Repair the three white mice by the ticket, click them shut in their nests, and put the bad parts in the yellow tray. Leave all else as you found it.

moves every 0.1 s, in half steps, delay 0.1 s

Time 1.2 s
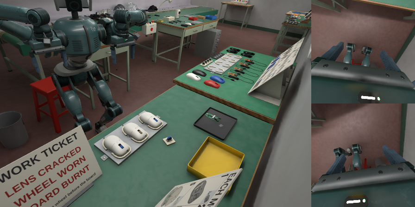C535 R388595447500600500431500428110e314540462 L463597486500600500430500428110e480554558

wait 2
R502500502502502498500
R506500503503504494500
R509502505503506490500
R513502506504508487500e488502504
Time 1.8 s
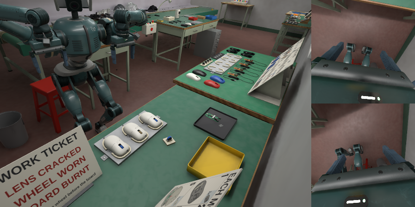C535 R389595447504600501429504430110e313541462 L463597486500600500431500428110e480554558

R517500508508512483500e487502506
R522498511509514479500e483506506
R526498511513516476500e480512503
R530494512514520472500e478512503
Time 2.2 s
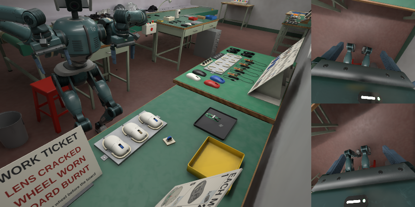C535 R394595450522597508424522439110e310542463 L463597486500600500431500428110e480554558

R534488514518522467500e474516503
R538482515520526465500e472518506
R540478513523528463500e470522504
R544472510527530460500e468524504
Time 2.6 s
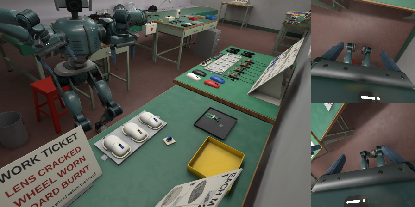C535 R401592453545588515423546457110e304546464 L463597486500600500431500428110e480554558

R543464508531532456500e468528504
R545456506534534455500e468532502
R542446500538536453500e470534502
R540438495544538452500e470536502
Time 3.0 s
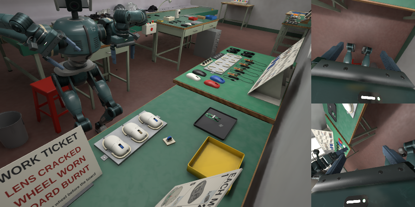C535 R411582454575564519437577490110e298552464 L463597486500600500431500428110e480554558

R535430487550540451500e472540500
R528426480554540451500e474542499
R520426471558540448500e475548497
R513428462562540448500e479550495
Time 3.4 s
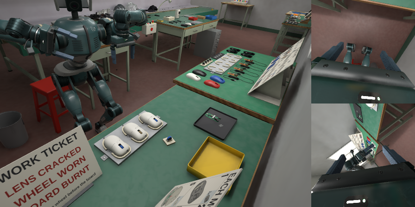C535 R417567450596526512472588538110e292561464 L463597486500600500431500428110e480554558

R504430453566538449500
R495440446570536450500
R488452441574536452500
R482468438579534453500
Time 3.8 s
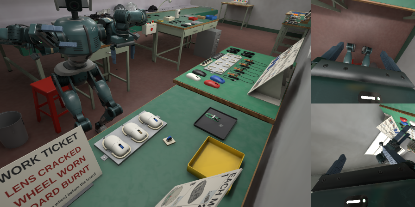C535 R416553437598486484521551583110e290571462 L463597486500600500431500428110e480554558

R477484434581534455500
R477504434581532457500e510554481
R478524438584532461500e515554478
R479544448582530465500e519548475
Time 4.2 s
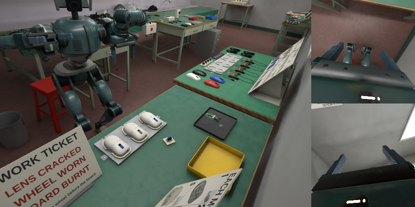C535 R411555424584478451547486587110e291582459 L463597486500600500431500428110e480554558

R480560456581530471500e523544477
R484570468579530475500e529538476 Le500500500
R487576479576530482500e535532471
R486574488571530489500e539520471
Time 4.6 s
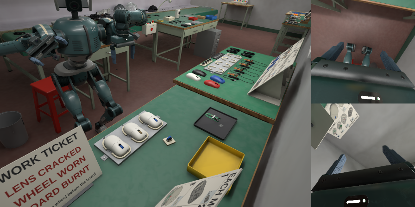C535 R408570418570501428555436553110e297590454 L463597486500600500430500428110e480554558

R487562496558526498500e535512475
R486542498545522504500e535502477
R484528498535520507500e526492481
R484520500532518510500e526486482
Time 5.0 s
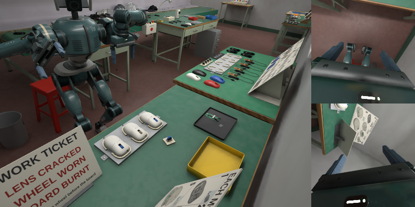C535 R406578418559524423562426524110e304591449 L463597486500600500431500428110e480554558

R484518504533516508500e524484485
R485524508539518505500e522480487 Le500498500
R483532512548522500500e523476489 Le498500500
R484540520560530494500e525472491
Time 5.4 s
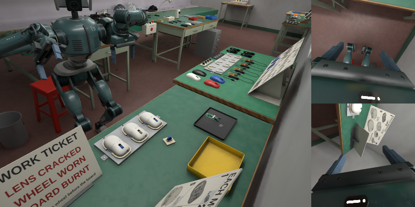C535 R402584420546552428565425487110e308586447 L463597486500600500431500428110e480554558

R484546528567538489500e525472491
R484544534567544487500e521476491
R483538537563546488500e518472496
R483532539558546492500e514474496
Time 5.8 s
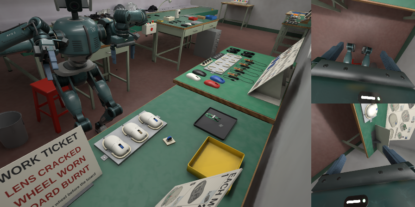C535 R399592426534577445549436441110e313581445 L463597486500600500430500428110e480554558

R483526537550546495500e514480496
R483520537544546496500e514480498
R482512535540546499500e510480499
R482508533536544501500e510482499
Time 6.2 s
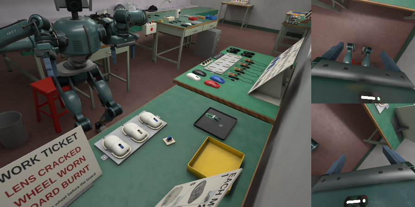C535 R395597434521591465522461411110e315576445 L463597486500600500431500428110e480554558

R482506531533542504500e508484499
R484502530529538504500e506482501
R486498528527536505500e506484501
R485496526523532507500e506484501
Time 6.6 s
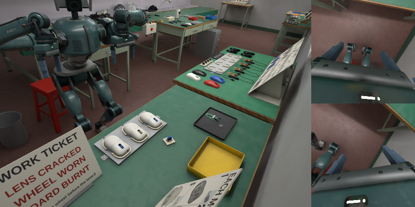C535 R391597441509598484492485401110e317573445 L463597486500600500431500428110e480554558

R487496522519530508500
R488496520517526506500
R490494517515522504500
R490494515511520507500e502488502
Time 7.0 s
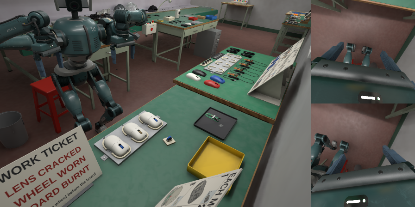C535 R389596445503600495475496403110e318571445 L463597486500600500431500428110e480554558

R493494511509516505500e501484504
R495496509506512503500e500492502
R497498506504508503500
R497498504504506501500
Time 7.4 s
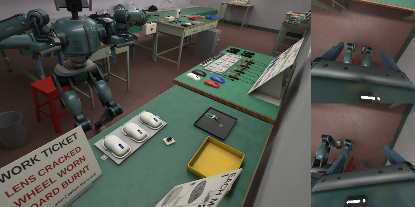C535 R388596447500600499467499406110e318569445 L463597486500600500430500428110e480554558

hold
hold
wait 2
B504500498
B511500495
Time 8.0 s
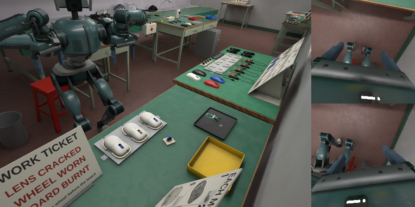C535 R388595447501600500466500406110e318569445 L463597486500600500430500428110e480554558

B521501491
R502502498500500502500 B531501487
B541501482
B548500479
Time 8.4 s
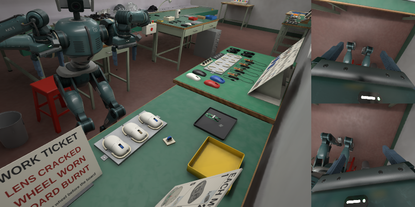C535 R391595440500600500463500407110e323569439 L468597476500600500428500430110e489554546

B555500476
B560500473
B565500471
B568500470
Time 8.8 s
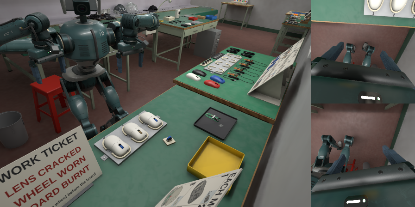C535 R400595419500600500455500411110e331569426 L480597449500600500423500437110e505554519

B571500469
B572500468
B569500469
B568500470
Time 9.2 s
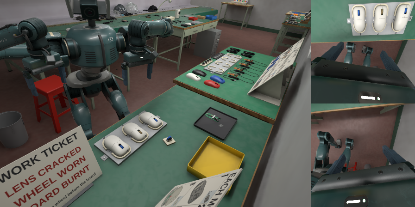C535 R407595399500600500448500414110e339569409 L489597422500600500418500443110e521554486

B564500472
B559501474
B552501476
B545500479
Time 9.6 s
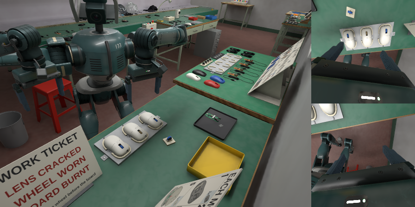C535 R413595376500600500441500420110e345569394 L496597392500600500413500451110e533554457

B537500484
B528501488
B519501492
B509500496
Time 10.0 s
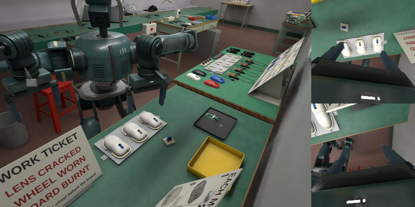C535 R414596366500600500438500422110e348569387 L498597379500600501411500454110e537554442

hold
hold
hold
hold
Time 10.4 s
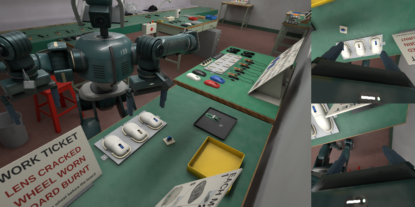C535 R414595366500600500437500422110e348569387 L498597378500600500411500454110e538554441

hold
hold
L503518522500494500460
L508536543500488500500
L512554563500482500500
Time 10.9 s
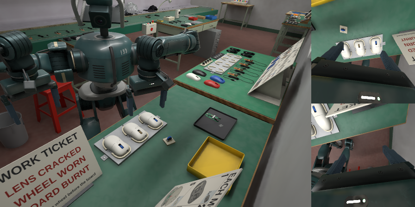C535 R414596366500600500437500422110e348569386 L499599381500600500412500452102e542555444

L514564575500478500500
L513568581500476500500
L513568583500476502500
L515570583502478502500e547518550
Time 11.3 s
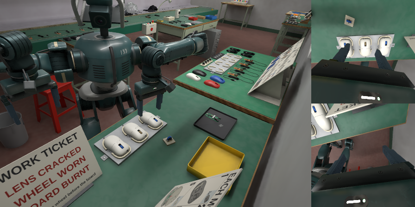C535 R414595366500600500437500422110e348569386 L502613397500600499421500438070e554559454

L515570583502478500500
L515566581500476500500
L512564575500478500500
L509558555502484500500
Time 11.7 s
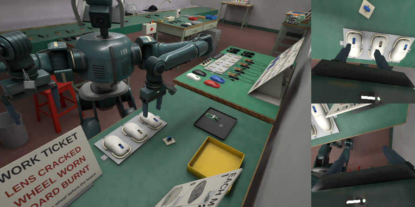C535 R414595366500600500437500422110e348569386 L505629416500600499434499425070e562563464

L504548532502492500500
L502528514
hold
hold
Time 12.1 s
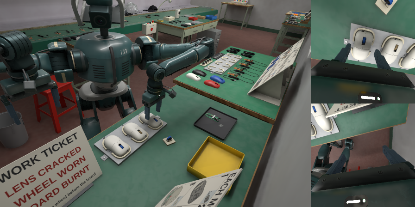C535 R414595366500600500437500422110e348569386 L506635421500600500437500422070e564566466

hold
L502516498500498500500
L502532500
L502536500e501512494
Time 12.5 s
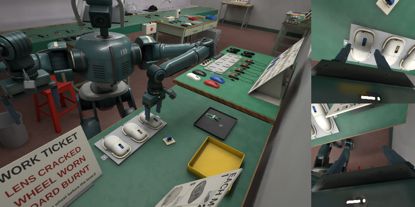C535 R414595366500600500437500422110e348569386 L506639420500600500438500422070e564568465

L500530500e501506496
L500522500
L500516500
L500508500
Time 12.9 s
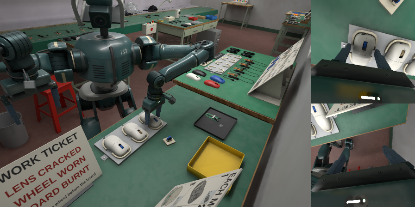C535 R414595366500600500437500422110e348569386 L506644420500600500438500422070e564569464

hold
L500500500
L500500500500500500472
hold
hold
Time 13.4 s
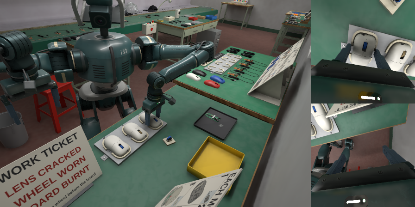C535 R414595366500600500437500422110e348569386 L506644420500600500438500422059e564570464

hold
hold
hold
hold
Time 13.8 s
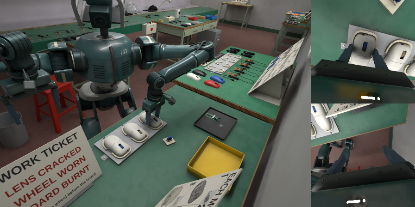C535 R414595366500600500437500422110e348569386 L506644420500600500438500422058e564570464

hold
R526510515500500500460 L502474500
R554522529500500500460 L506450503
R576528542500500500460 L530440514
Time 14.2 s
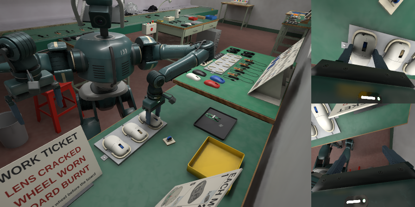C535 R422598370500600500437500422095e351568384 L507637421500600500438500422058e564568466

R587532547500500500460 L556452525
R591534551500500500460e567478469 L577470534
R591534549500500500460e573474472 L588490539
R591534549500500498460 L594500542
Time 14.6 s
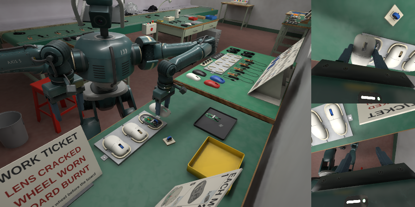C535 R441606380499600500437500422059e365564378 L524632428500600500438500422058e571569484

R591534549500500498460 L596502542
R591536549500500498464 L596500542e508526596
R591534547 L592504540
R589534547 L579526536
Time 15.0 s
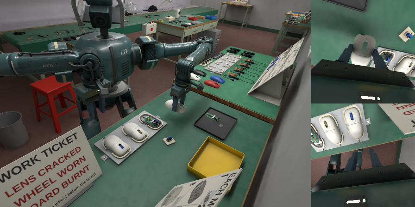C535 R460613391500600500437500422023e384562373 L544633437500600500438500422058e573575504

R591534549 L564550528
R591536549e603498503 L536562515
R591536549e604498511 L513562504
R589534547498500498500 L500548500
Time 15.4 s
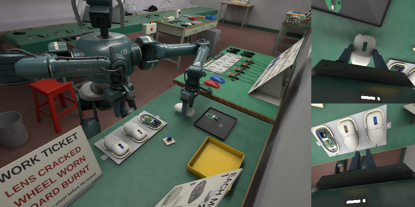C535 R477620400500600501437500422018e407561373 L550644440500600500438500422058e573581511

R589534547 L500530500
R591534549 L500520500
R593536548 L500516500
R591536549e592518542
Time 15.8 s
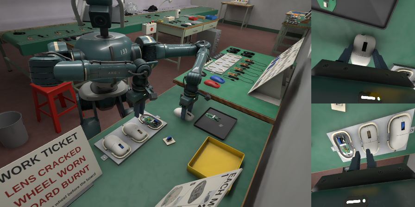C535 R499628412500600500437500422018e428565379 L550650440500600500438500422058e573582510

R582536544e582520544 L500502500
R558540531e559522533
R534542516
R515528504
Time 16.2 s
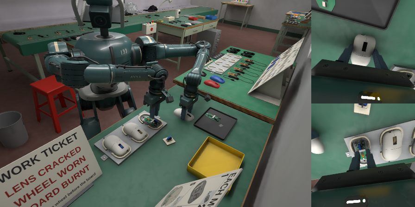C535 R509636418500600500437500422018e442570386 L550650440500600500438500422058e573582510

hold
hold
hold
hold
R502510500
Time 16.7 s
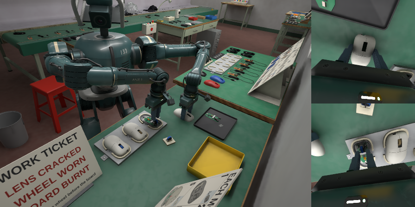C535 R510637418500600500437500422018e442570386 L550650439500600500438500422058e573582510

R504518501500498498500
R504520501
R502516500
hold
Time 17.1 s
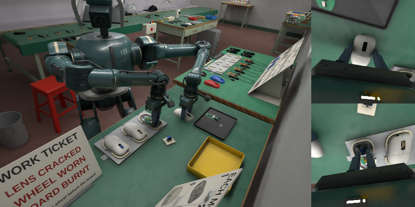C535 R511640418501600500438501422018e443572386 L550650439500600500438500422058e573582510

hold
R500500500
R500500500500500500488
hold
hold
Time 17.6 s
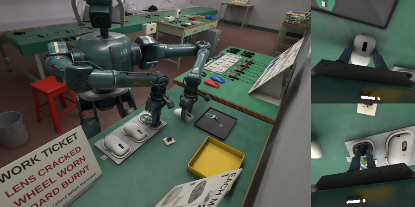C535 R511641418501600500438501422007e443573386 L550650439500600500438500422058e573582510

hold
hold
R500500500500500500497
hold
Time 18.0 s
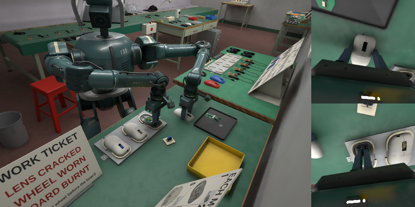C535 R511641418501600500438501422006e443573386 L550650439500600500438500422058e573582510

hold
R498472498500500500506 L500500500500500500510
R493446493
R474440467
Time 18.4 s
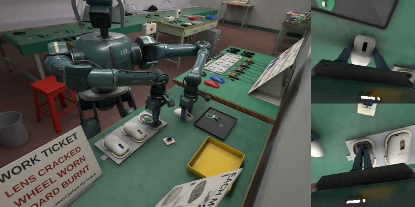C535 R510635417501600500438501422006e441570386 L550650440500600500438500422068e573582510

R452452444e444472469 L500496500
R440470425e424480460 L500474500
R431486418500500502500e418492458 L498448498500500500467
R428494415e416500461 L489426495
